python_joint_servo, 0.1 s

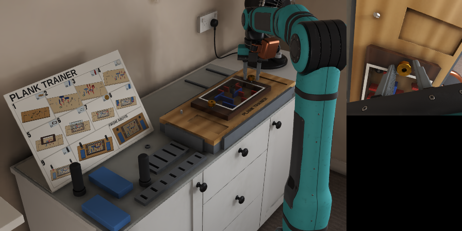R joints 19 3 102 0 75 -165, 644 -206 106, -1 0 -100, -57 -82 0, 35. Camera -563 661 792, 79 -35 -50, -42 -91 -3
arm.servo_j([0.340, 0.051, 1.784, 0.000, 1.309, -2.875])
arm.gripper.move(0.035)

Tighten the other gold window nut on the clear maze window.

arm.servo_j([0.340, 0.050, 1.785, 0.000, 1.308, -2.874])
